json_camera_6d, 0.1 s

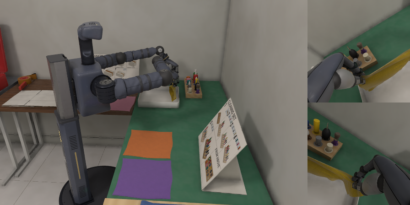R 139 -123 1775, 6 82 57, 100 0 -10, 0, tips 15 37 125, 24 50 126, 9 52 125, -10 43 56, -22 41 51. L 152 -207 1943, 3 96 28, -100 0 9, 0, tips 16 -40 126, 23 -54 126, 9 -54 127, -10 -43 56, -22 -42 51. Base. Camera 842, -1 -89 -45
{"right": {"position": [0.139, -0.123, 1.775], "rotation": [0.079, -0.569, 0.819, 0.995, -0.001, -0.097], "gripper": 0.000, "thumb": [0.015, 0.037, 0.125], "index": [0.024, 0.050, 0.126], "middle": [0.009, 0.052, 0.125], "ring": [-0.010, 0.043, 0.056], "little": [-0.022, 0.041, 0.051]}, "left": {"position": [0.152, -0.207, 1.943], "rotation": [-0.089, 0.281, -0.955, -0.996, 0.000, 0.093], "gripper": 0.000, "thumb": [0.016, -0.040, 0.126], "index": [0.023, -0.054, 0.126], "middle": [0.009, -0.054, 0.127], "ring": [-0.010, -0.043, 0.056], "little": [-0.022, -0.042, 0.051]}, "base": [0.000, 0.000, 0.000]}

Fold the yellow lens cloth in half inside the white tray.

{"right": {"position": [0.140, -0.119, 1.775], "rotation": [0.079, -0.567, 0.820, 0.995, -0.001, -0.097], "gripper": 0.000, "thumb": [0.017, 0.064, 0.115], "index": [0.020, 0.038, 0.121], "middle": [0.005, 0.042, 0.120], "ring": [-0.010, 0.044, 0.055], "little": [-0.021, 0.041, 0.051]}, "left": {"position": [0.153, -0.204, 1.946], "rotation": [-0.088, 0.282, -0.955, -0.996, 0.000, 0.092], "gripper": 0.000, "thumb": [0.017, -0.070, 0.114], "index": [0.021, -0.040, 0.121], "middle": [0.005, -0.039, 0.119], "ring": [-0.010, -0.044, 0.055], "little": [-0.022, -0.042, 0.051]}, "base": [0.000, 0.000, 0.000]}
